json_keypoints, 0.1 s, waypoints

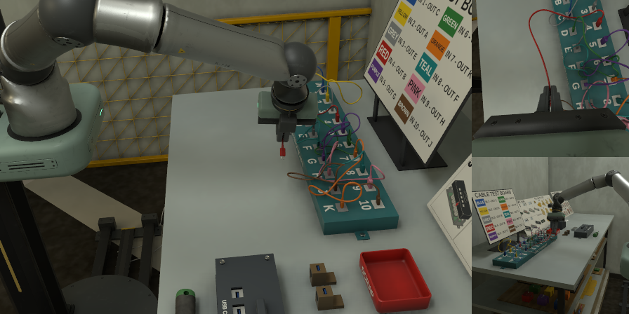R 568 -147 106, -2 44 -90, 99 -9 -7, 2. Camera 432 -1041 656, 3 83 -55, 100 -7 -5
{"arm": {"points": [570.5, -200.4, 213.6, 556.5, -146.0, 107.0, 578.9, -148.1, 105.4]}}

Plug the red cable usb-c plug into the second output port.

{"arm": {"points": [536.5, -128.4, 203.5, 519.3, -91.5, 90.0, 539.5, -103.1, 85.6]}}
